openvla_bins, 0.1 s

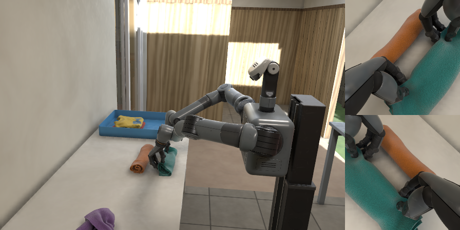R -43 227 1841, 29 93 24, -95 31 -5, 3, tips 18 41 122, 25 61 125, 6 60 125, -13 55 122. L -66 277 1682, 30 92 24, 87 -16 -47, 5, tips 18 -38 123, 25 -60 125, 6 -59 125, -13 -53 121. Base. Camera 1605, 3 -95 -30

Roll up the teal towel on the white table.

127 127 128 128 127 130 0 126 113 134 129 138 132 128 134 130 127 134 129 126 127 127 129 127 132 0 126 144 134 129 117 131 128 121 130 127 122 128 128 128 128
